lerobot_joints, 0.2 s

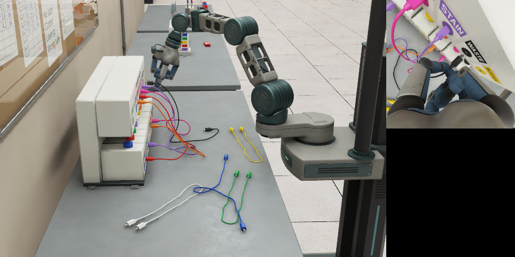R joints -8 58 29 68 -42 63 78, 635 -272 211, 38 2 -92, 5 -100 0, 0, tips 0 -17 155, -23 0 94, 0 -3 147, 16 0 122. Torso joints 575. Base. Camera 565 1698 789, -3 -93 -37, -100 4 -1
{"j1.pos": -7.6, "j2.pos": 58.3, "j3.pos": 29.0, "j4.pos": 67.9, "j5.pos": -42.5, "j6.pos": 62.8, "j7.pos": 77.9, "grip.pos": 0, "thumb_x.pos": 0.0, "thumb_y.pos": -17.0, "thumb_z.pos": 155.3, "index_x.pos": -23.1, "index_y.pos": 0.0, "index_z.pos": 94.2, "middle_x.pos": 0.0, "middle_y.pos": -3.4, "middle_z.pos": 147.2, "ring_x.pos": 16.1, "ring_y.pos": 0.0, "ring_z.pos": 122.3, "t1.pos": 575.0, "forward.pos": 0.0, "left.pos": 0.0, "turn_left.pos": 0.0}

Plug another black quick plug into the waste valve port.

{"j1.pos": -6.3, "j2.pos": 56.1, "j3.pos": 29.6, "j4.pos": 66.4, "j5.pos": -42.9, "j6.pos": 63.5, "j7.pos": 79.4, "grip.pos": 0, "thumb_x.pos": 0.0, "thumb_y.pos": -8.1, "thumb_z.pos": 150.1, "index_x.pos": -23.9, "index_y.pos": 0.0, "index_z.pos": 98.0, "middle_x.pos": 0.0, "middle_y.pos": -6.8, "middle_z.pos": 145.7, "ring_x.pos": 22.4, "ring_y.pos": 0.0, "ring_z.pos": 112.0, "t1.pos": 575.0, "forward.pos": 0.0, "left.pos": 0.0, "turn_left.pos": 0.0}
